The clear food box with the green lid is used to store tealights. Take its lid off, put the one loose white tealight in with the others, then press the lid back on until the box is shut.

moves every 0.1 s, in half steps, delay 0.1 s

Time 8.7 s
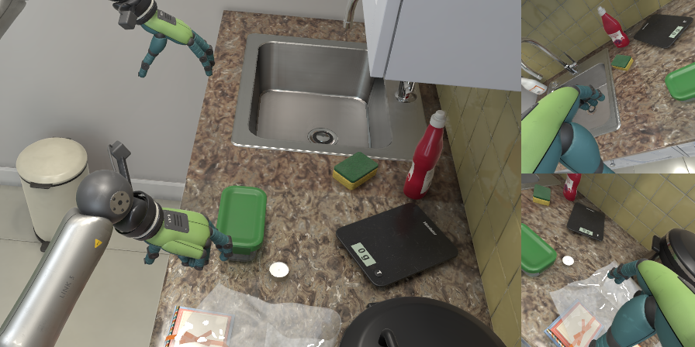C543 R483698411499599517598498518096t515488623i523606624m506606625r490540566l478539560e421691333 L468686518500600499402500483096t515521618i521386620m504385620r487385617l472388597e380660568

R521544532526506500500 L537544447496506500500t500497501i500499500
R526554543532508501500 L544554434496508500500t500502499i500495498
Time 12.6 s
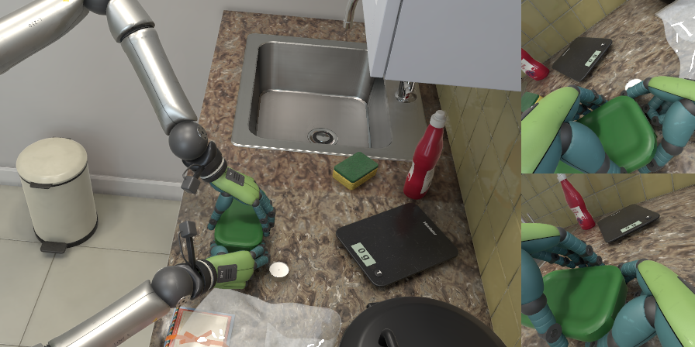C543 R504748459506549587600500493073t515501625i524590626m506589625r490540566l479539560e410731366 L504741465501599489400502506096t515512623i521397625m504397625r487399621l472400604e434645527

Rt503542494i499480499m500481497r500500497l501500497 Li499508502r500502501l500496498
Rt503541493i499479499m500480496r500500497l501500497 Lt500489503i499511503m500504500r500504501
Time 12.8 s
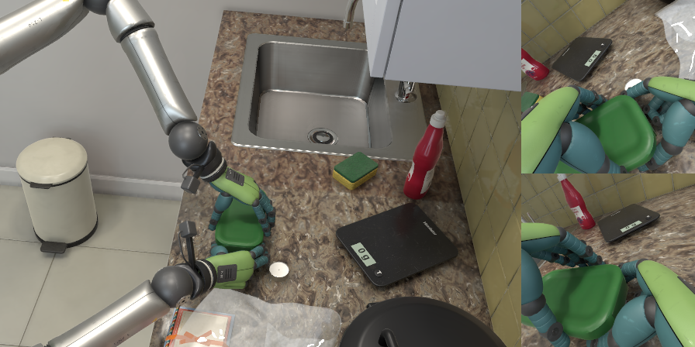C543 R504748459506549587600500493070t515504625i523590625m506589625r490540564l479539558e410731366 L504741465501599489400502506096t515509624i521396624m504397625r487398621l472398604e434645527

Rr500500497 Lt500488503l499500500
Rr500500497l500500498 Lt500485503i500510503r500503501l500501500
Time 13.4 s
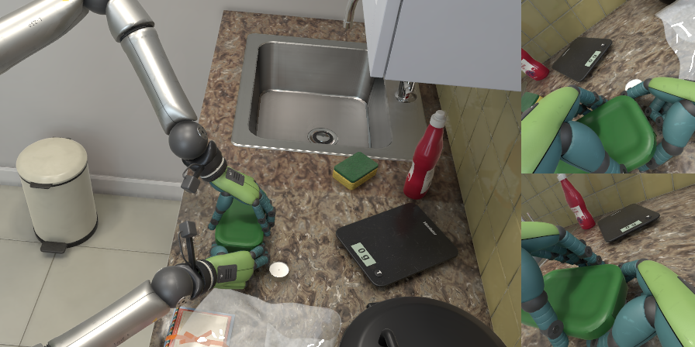C543 R504748459506549587600500493070t515504625i524590625m506589625r491540559l479539554e410731366 L504741465501599489400502506096t515510624i521396625m504398626r487398622l472395602e434645527

Lt500478504i499515503r501502500
Rr499501499l500501499
hold
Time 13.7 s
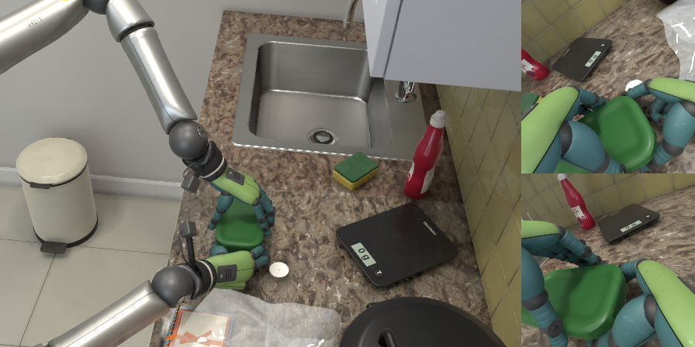C543 R504749459506549587600500493070t515504625i524590625m506589625r491541557l479540553e410731366 L504740465501599489400502506096t515511623i521395625m504398626r487399622l472394601e434644527

hold
Ri499479499r500501499l500501499
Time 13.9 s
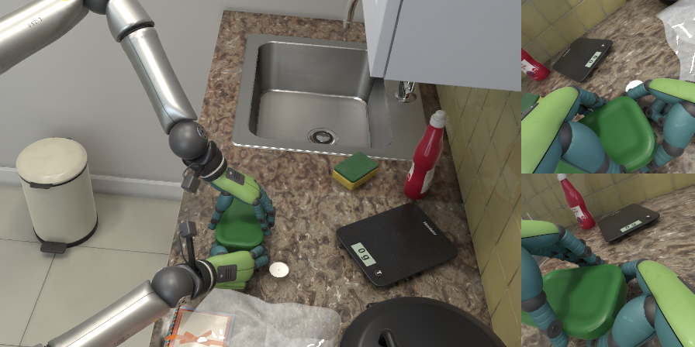C543 R504749459506549587600500493070t515504625i524590625m506589625r490541557l478541552e410731366 L504740465502599489400502506096t515510624i521396625m504399626r488399622l472394601e434645527

Lr500503500
Lt501477504i500515504
R500500500 L498502502t501475504i500516504
R500502500 L498498502
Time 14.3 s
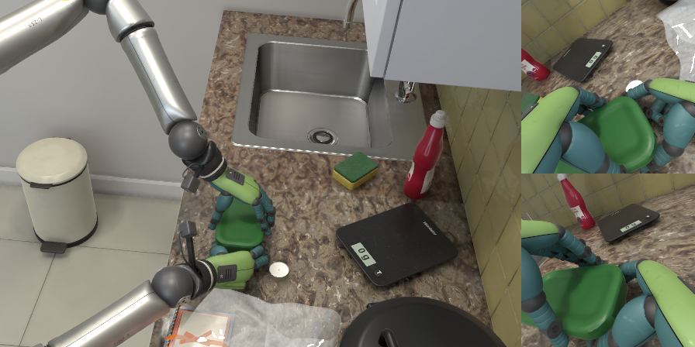C543 R504749459506549587600500493070t515504625i524590625m506589625r490542556l478542551e410731366 L504740465502599489400503506096t515510624i521396625m504399626r488399622l472394601e434645527

R500504500 L498494502t500474504i499516504m500504500r500504501
R500506498 L500490500t500473504i499517504m500505500
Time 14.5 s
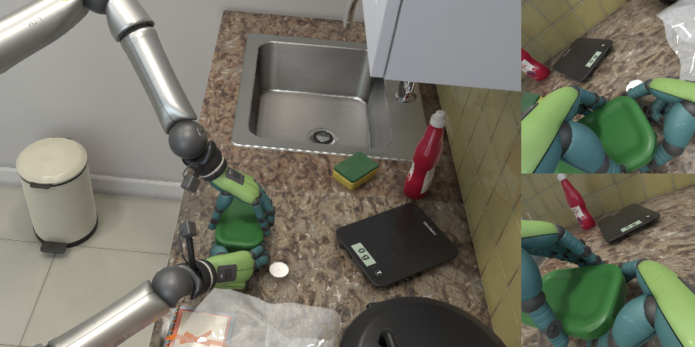C543 R504749459506549587600500493070t515504625i524590625m506589625r490542556l478542551e410731366 L504740465501599489400502506096t515509624i521396625m504399626r488399621l472394601e433644527

R500506498500500500500 L500488500
L500488500t500471504i500519504m500506500
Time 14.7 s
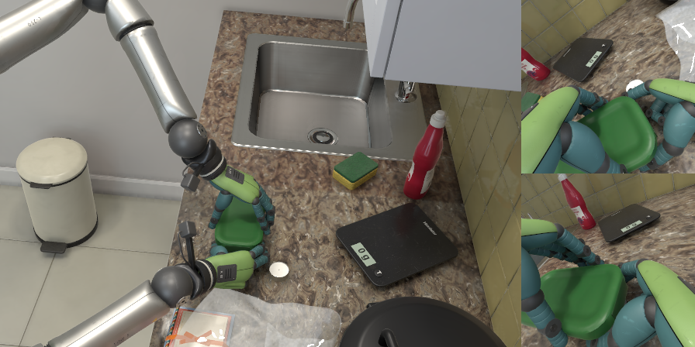C543 R504749459506548587600500493070t515504625i524590625m507589625r490542556l478542551e410731366 L504740465501599489400502506096t515509624i521396625m504399626r488399622l472394601e433644527

L500488502
R500508498 Lt500469503i499519503m500507500r500505501
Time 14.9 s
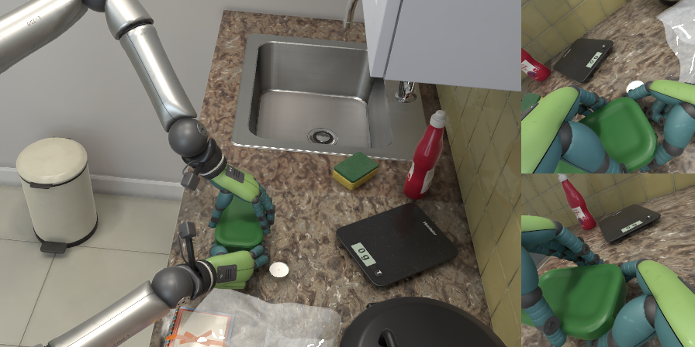C543 R504749459506548587600499493070t515504625i525590625m507589625r490542556l478542551e410731366 L504739465501599489400502506095t515508624i521397625m504399626r487399622l472394601e433643527

hold
R500508498 Lt500468503i499519503m500508500
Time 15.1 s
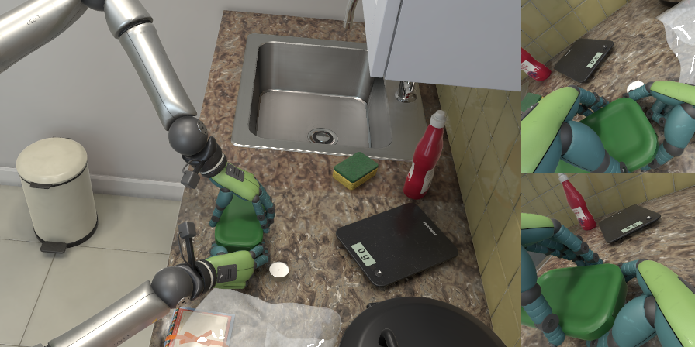C543 R504748459506548587600499493070t515504625i525590625m507589625r490542556l478542551e410731366 L503738466501599489400501506094t515508624i521398626m504399626r487399622l472394601e433643527

L500498500t500467502i500520503
Lt501466502m501509500r500506501
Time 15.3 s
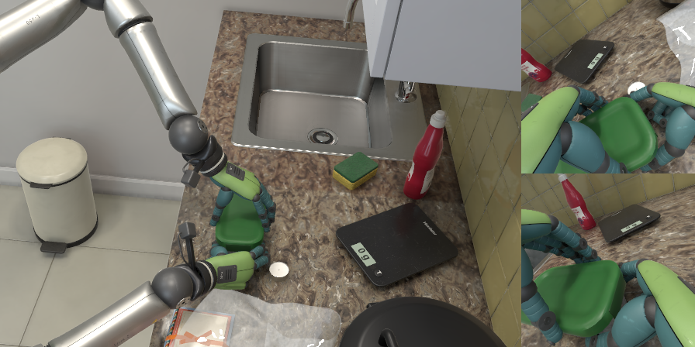C543 R504749459506548587600499493070t517504625i525590625m507589625r490542556l478542551e410731366 L504738466501599489400502507093t515507625i521398625m504399626r487399622l472394601e432642527

R500504498t500521499i499489500m499490499 Lt501465502i499521503
R500502498t500499500i500499500m500499500 Lt501463502m500510500
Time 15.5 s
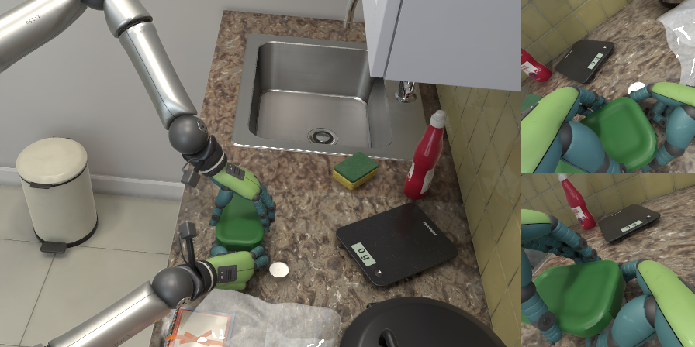C543 R504749459506548587600499493070t517504625i525590625m507589625r490542556l478542551e410731366 L504738466501599489400502507093t515507625i521399625m504399626r487399622l472394601e432642527

R500500498i500501500m500501500 Lt501462502i499522504
R500498500t500499500i500502500m500502500 Lt501461502r500507501
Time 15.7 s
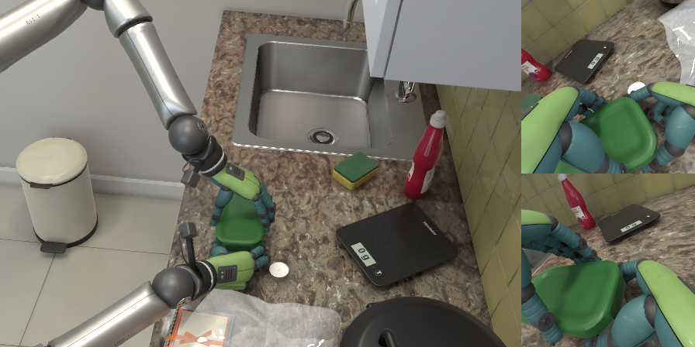C543 R504749459506548587600500493073t517502625i525591625m507589625r490542556l478542551e410731366 L504738466501599489400502506093t515507624i521399625m504399625r487399622l472394601e432643527

Rt500499500i500502500m500502500
R500498500t500499500i500503500m500503500 L500498500
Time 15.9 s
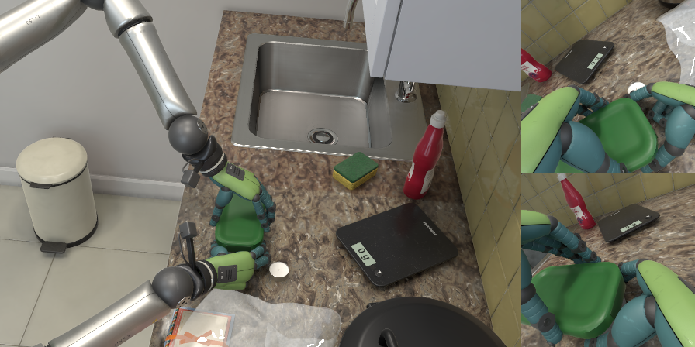C543 R504749459506549587600500493075t517501624i525592625m507591625r490542556l478542551e410731366 L504738465501599489400502506093t515507624i521398625m504399625r487399622l472394601e433643527

Rt500492500i500508500m500508500r500500503l501498502 L500492500
Rt499489499i499512499m500512500r500499504l500499503 L500484500
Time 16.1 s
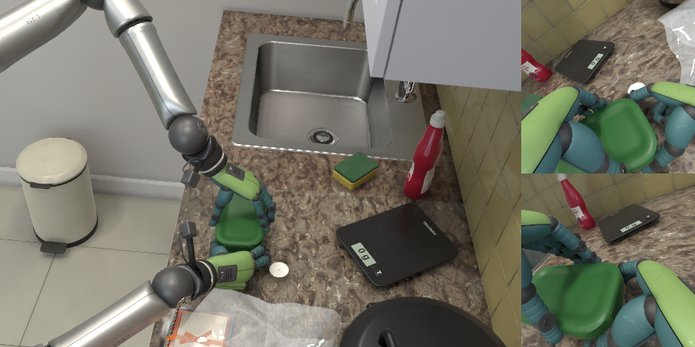C543 R504749459506549587600500493079t517500624i525594625m507593625r490542556l478542551e410731366 L504737466501599489400502506093t515508624i521399626m503399626r487400622l472394601e432642527

Rt499489498i499510499m500512500r500497505l501498505 L500478500e491492505
Rr500499506l500499504 L500476500
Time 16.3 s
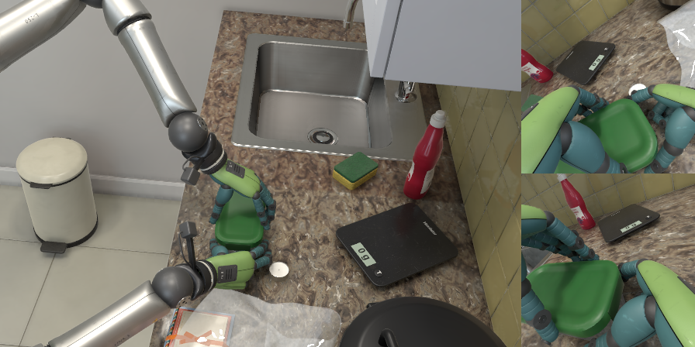C543 R504749459506549587600500493096t516491624i524603625m507601625r490541559l478541553e410731366 L504735466501599489400502506093t515508624i521399626m503400626r487400622l472394601e432641527

L500478502
Rr500501503l500500502 L500482500
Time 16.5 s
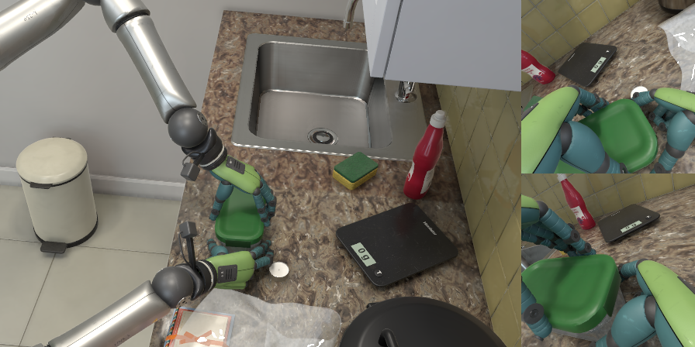C543 R504748459506549587600500493096t515488623i524606624m507606625r490540563l478540556e410731366 L504733466501599489400502506093t515508624i521399626m503400626r487400622l472394601e431641528

Rr500500502 L500488500
Rl500500502 Lt500460502r501506501
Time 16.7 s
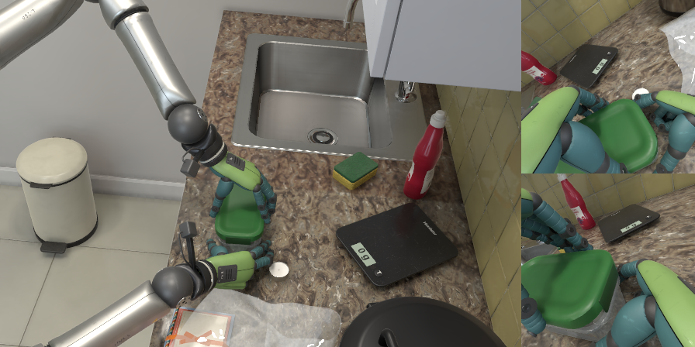C543 R504748459506549587600500493096t516487623i524606624m507606625r490541565l478540557e410731366 L504731466501599489400502506093t515508624i521399626m503400626r487400622l472394601e430639528

hold
Rr500500501
Rl501500501
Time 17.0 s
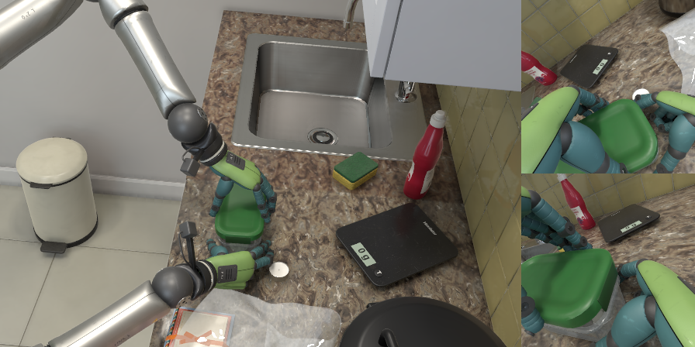C543 R504748459506549587600500493096t516487623i524606624m507606625r490540566l479540559e410731366 L504731466501599489400502506093t515508624i521399626m503400626r487400622l472394601e430639528

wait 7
Lt499461502i499522503m501509501
hold
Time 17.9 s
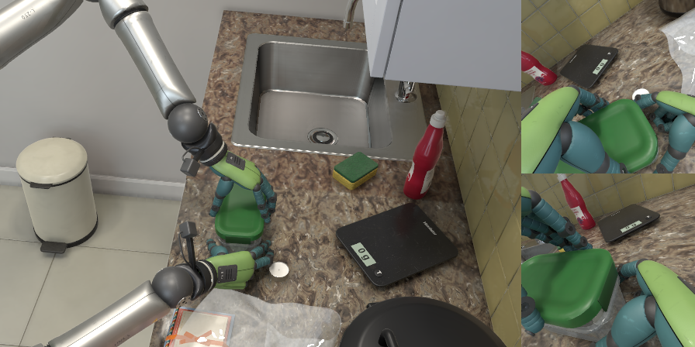C543 R504749459506549587600500493096t516487623i524606624m507606625r490540566l479540560e410731366 L504731466501599489400502506093t515508624i521399626m503400626r487400622l472394601e430639528

hold
hold
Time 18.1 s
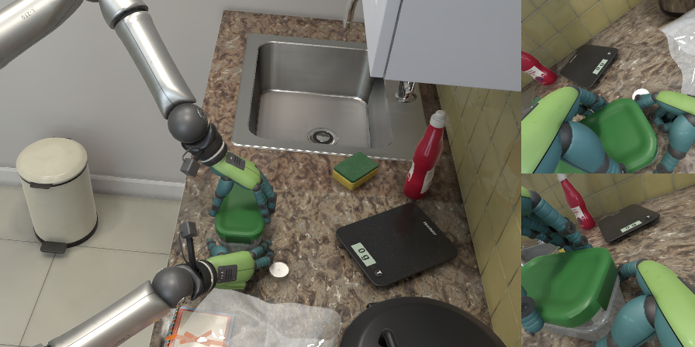C543 R504749459506549587600500493096t516487623i524606624m507606625r490540566l479540560e410731366 L504731466501599489400502506093t514508624i521399626m504399626r487400622l472394601e430639528

hold
hold
hold
hold
hold
hold
hold
hold
hold
hold
Lt501461502i499521503
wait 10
R498494498 L499496506
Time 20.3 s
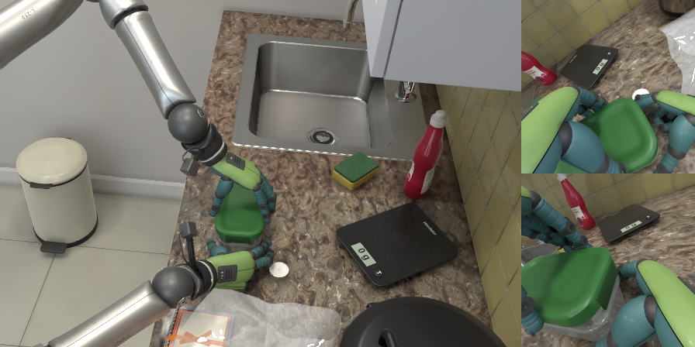C543 R504749459506549587600500493096t516487623i524606624m507606625r490540566l479540560e410731366 L504731466501599489400502506093t514508624i521399626m504399626r487400622l472394601e430639528

R499486494 L500490516t502462502m500510500r500507501
R499464486 L501484530
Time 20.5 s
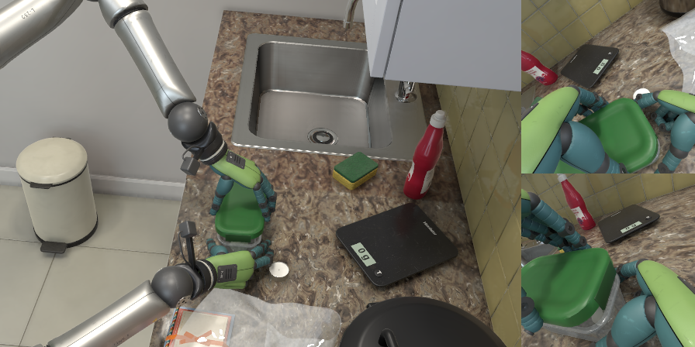C543 R504748458506548587600500493096t516487623i524606624m507606625r490540566l479540560e410731366 L504730467501599489400502506093t514508624i521399626m504399626r487400622l472394601e430639528

R500440476 L504478545
R499428470498498500500 L504480565
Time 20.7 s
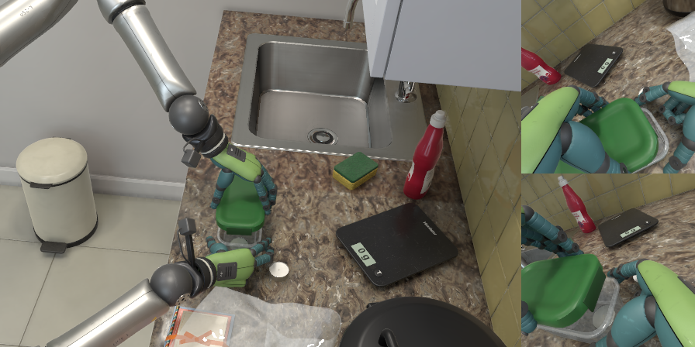C543 R504743456506549587600500493096t516487623i524606624m507606625r490540566l479540560e410731364 L504728471501599489400502506093t516508624i521399626m504400626r487400622l472394601e428638530

R501430472494498497500 L506486583
R508450481484494495500 L507492597e456516556
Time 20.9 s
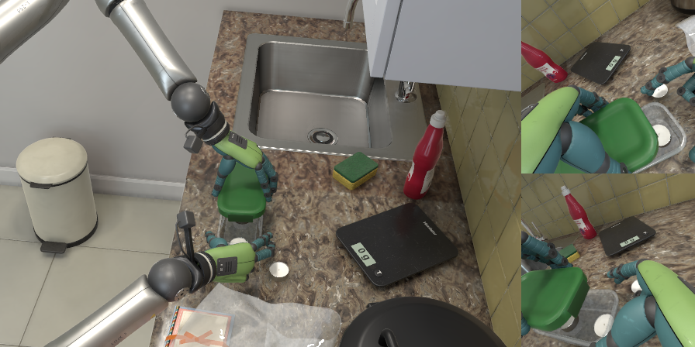C543 R504735452506550587600499494096t516487623i524606624m507606625r490540566l479540560e411729361 L504726479501599489400502506093t516508624i521399626m503400626r487400622l472394601e424637534

R517474492475490492500t499509502i500497501m500497500 L506494603
R520486496471488489500t499514502i500492501m500492500 L506498607t499462502
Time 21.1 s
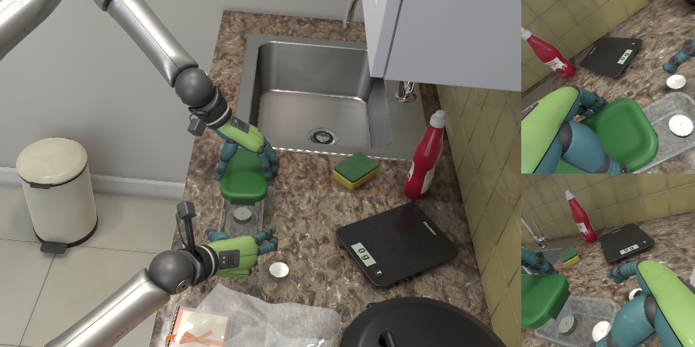C543 R505730451505556583600496497096t516487623i524606624m507606625r490540566l479540560e413726359 L505725489501599489400502506093t516508624i521399626m503400626r487400622l472394601e420639540

R520490498469488487500t500517501i500487501m500488500 L508496607
R522492498467488487500t500512500i500488500m500488500 L507496595
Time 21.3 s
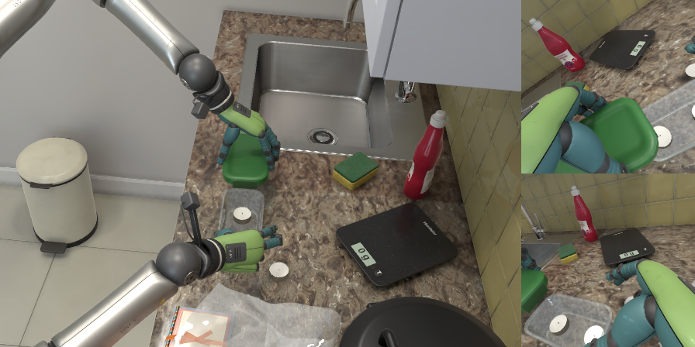C543 R507729450504565576600492502087t515498625i524599626m507600625r490540566l479540560e417720359 L506725501501599489400502506093t516508624i521399626m503400626r487400622l472394601e415642546

R522492498467488489500t500511500i500489500m500488500 L504498581
R520492498467486489500t500506500i500489500m500488500e529446511 L503498557
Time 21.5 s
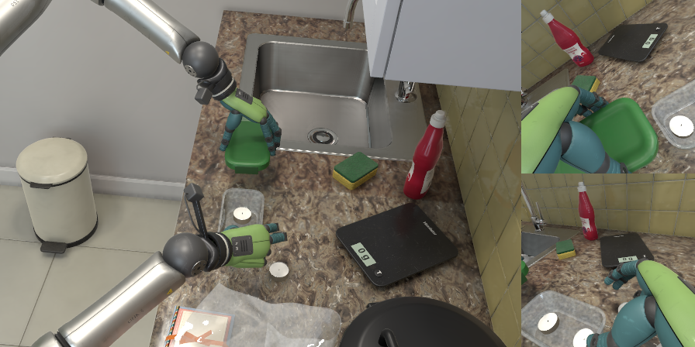C543 R510729450504574568599488508071t515506624i524591625m507592625r490540566l479540560e420716360 L506725511501599489400502506093t516508624i521399626m503400626r487400622l472394601e410645551

R520492498467486489500t500510500i500497500m500497500r500500499 L503498534t498462502i500520503
R520494498467488487500t501518498i499494500m499495499r500500497l500500498 L503498514
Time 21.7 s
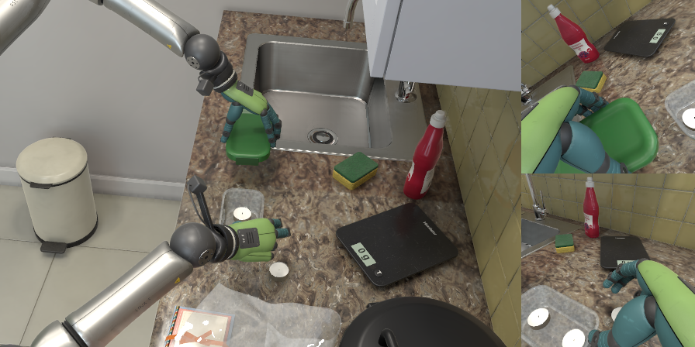C543 R512728449504581558598485515059t515511624i524584626m507585625r490540566l479540560e423710361 L507725517501599489400502506093t516508624i521399626m503400626r487400622l472394601e408647554

R520496500467488487500t500499500i500500499m500499500r500499500l500499500e520450520 L500500504
R520500498467488487500t500494500i500498500m500497500r500500501e523438516
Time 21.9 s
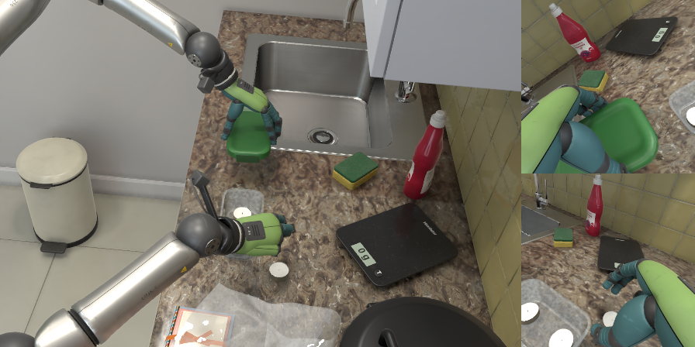C543 R514728449505588548596482522047t515521624i523583626m506584625r490540565l479540559e425705363 L507724518501599489400502506093t515508624i521399626m503400626r487400622l472394601e407648554

R520500498467488487500e521432516
R518502500467488489500e516436524
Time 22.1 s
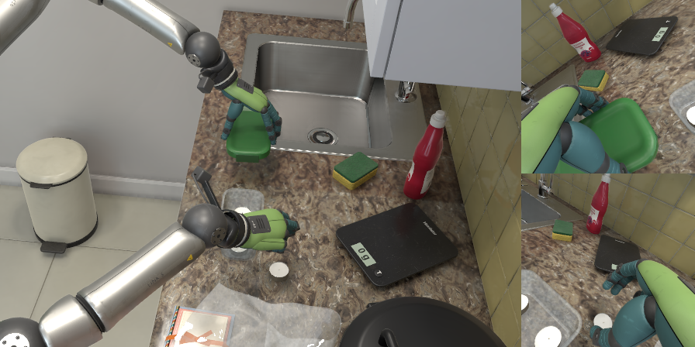C543 R516728448508593536594481529054t515513624i523583625m506583625r490540566l479539559e428698365 L507724518501599489400502506093t515508624i521399626m503400626r487400622l472394601e407648554

R520504498467488489500e513440529
R520504498467488487500e509450535
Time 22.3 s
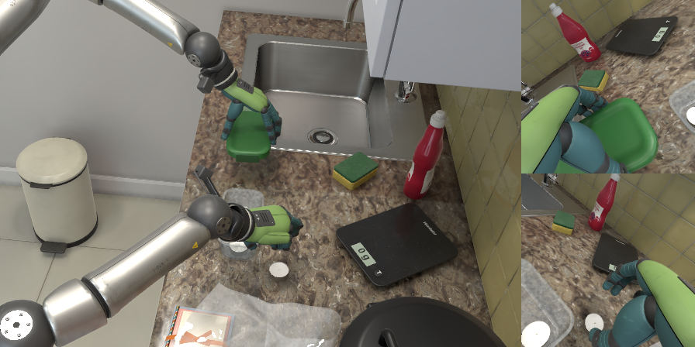C543 R519729448510596525591481536055t515512624i523582626m506582625r490540566l479539560e430691367 L507724518501599489400502506093t515508624i521399626m503400626r487400622l472394601e407648554

R520504498467488487500e504466539
R518506502467488489500 Lt498463502m501510501
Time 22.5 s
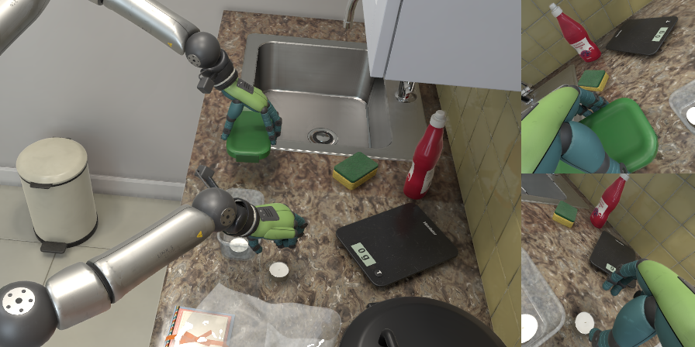C543 R521730447514598513589482543055t515512624i523582626m506582625r490540566l479539560e431685371 L507724518501599489400502506093t515508624i521399626m503400626r487400622l472394601e407648554

R516510502467488489500
R512516501467488487500
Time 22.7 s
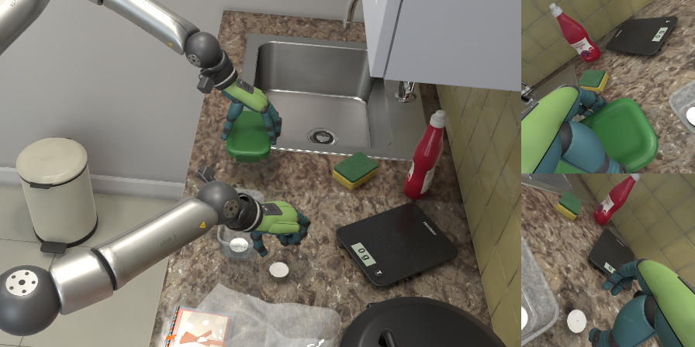C543 R523731447518598501586484549055t515512624i523582626m506582625r490540566l479539560e431683376 L507724518501599489400502506093t515508624i521399626m504399626r487400622l472394601e407648554

R508526501467488487500
R504534504467486487500
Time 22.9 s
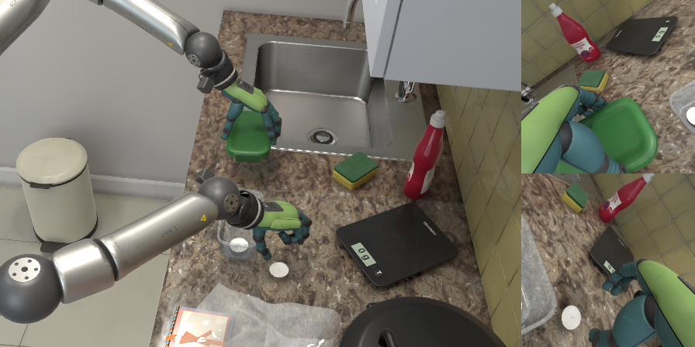C543 R524733447523597490582486555055t515512624i523582626m506582625r490540566l479539560e431682380 L507724518501599489400502506093t514508624i521399626m504399626r487400622l472394601e407648554

R499538506469488489500
R498536504473490489500
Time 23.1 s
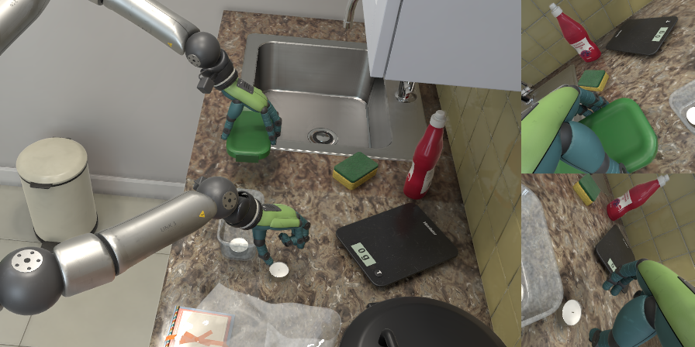C543 R525737447528594479579490561055t515512624i523582626m506582625r490540566l479539560e430683384 L507724518501599489400502506093t514508624i521399626m504399626r487400622l472394601e407648554

R498530502477492492500e494520522
R500520502486494495500e495520514
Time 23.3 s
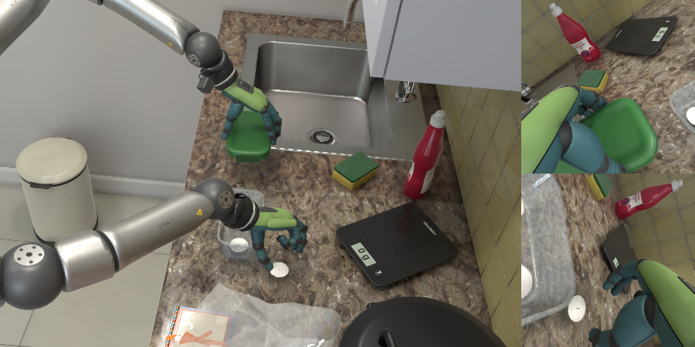C543 R525740447533590471576493564055t515512624i523582626m506582625r490540566l479539560e429684387 L507724518501599489400502506093t514508624i521399626m504399626r487400622l472394601e407648554

R500510502494498497500e497512506
Re498506502
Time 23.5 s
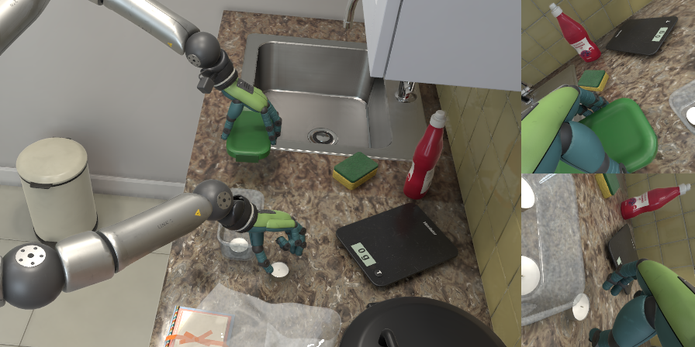C543 R525742447534588468575495566055t515512624i523582626m506582625r490540566l479539560e429687389 L507725518501599489400502506093t514508624i521399626m504399626r487400622l472394601e407648554

hold
hold
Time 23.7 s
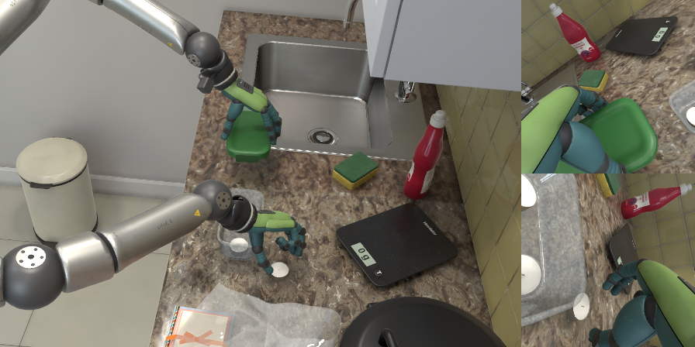C543 R525742447534588468575495566055t515512624i523582626m506582625r490540566l479539560e429688390 L507724518501599489400502506093t514508624i521399626m504399626r487400622l472394601e407648554

R500506502
R500516502
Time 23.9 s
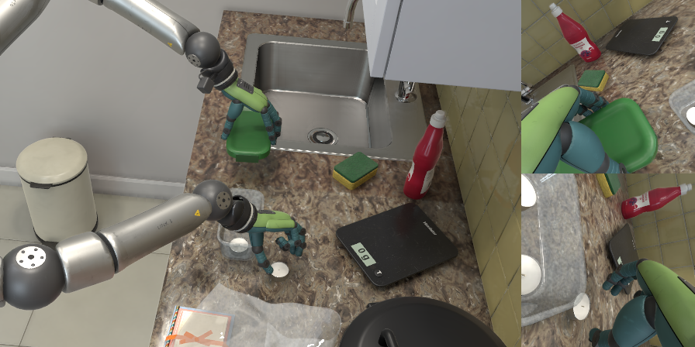C543 R525742447534588468575495566055t515512624i523582626m506582625r490540566l479539560e429688390 L507724518501599489400502506093t514508624i521399626m504399626r487400622l472394601e407648554

R500526502 Lt500464502r500508501
R502532502t500503500i500498500m500497500
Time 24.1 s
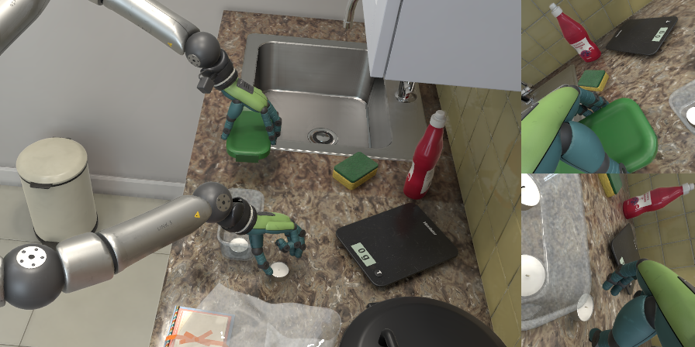C543 R525745447534588468575495566055t515512624i523582626m506582625r490540566l479539560e428689390 L507724518501599489400502506093t514508624i521399626m504399626r487400622l472394601e407648554

R502534502500498500500t500509500i500492500m500492500
R500530504t500512500i500488500m500488500
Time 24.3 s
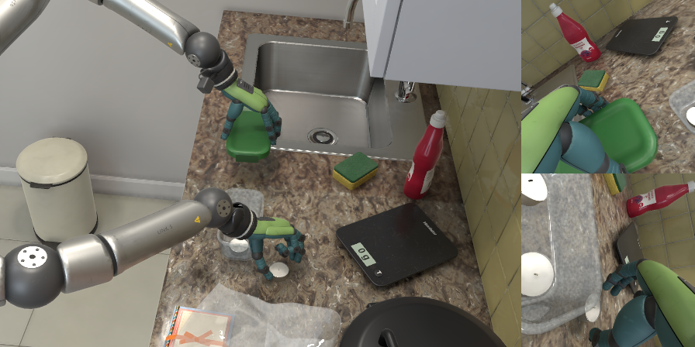C543 R525748447534588468575495566052t515513624i523581626m506580625r490540566l479539560e427690392 L507724518501599489400502506093t514508624i521399626m504400626r487400622l472394601e407648554

R500520500t500511500i500488500m500488500
R500508500t500510500i500487500m500488500
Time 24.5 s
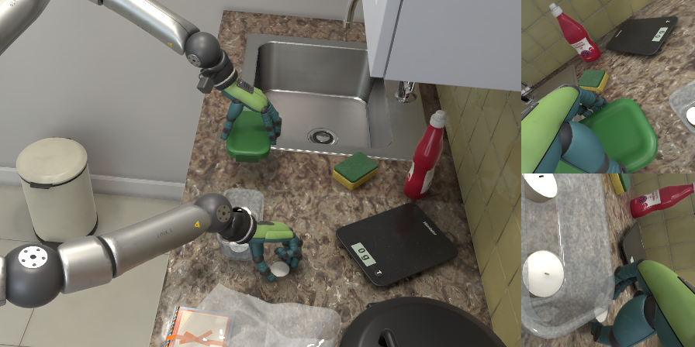C543 R525752448535588468575495566037t515521624i523573626m506572625r490540566l479539560e427692394 L507724518501599489400502506093t514508624i521399626m504400626r487400622l472394601e407648554

Rt501500500i500498500m500501500
R500504498t501506499i500497499m500501499r500500498l500501499
Rt502512497i499495498m500499498r500500497l501500497
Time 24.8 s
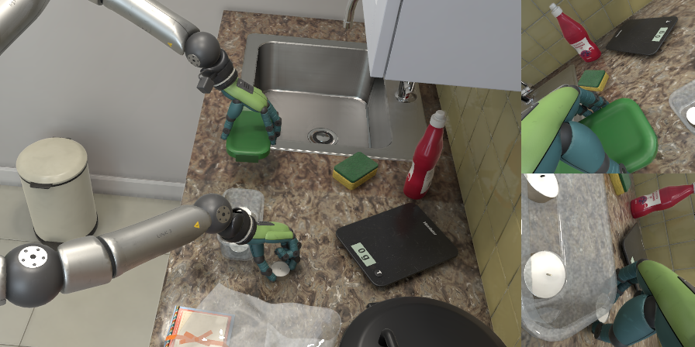C543 R525752448535588468574494566034t515521625i524571626m506569626r490540566l479539560e427693394 L507724518501599489400502506093t514508624i521399626m504400626r487400622l472394601e407648554

Rm500496498r500500497l501500497
Rt502514497i499491498m500493498r500500497l501500497
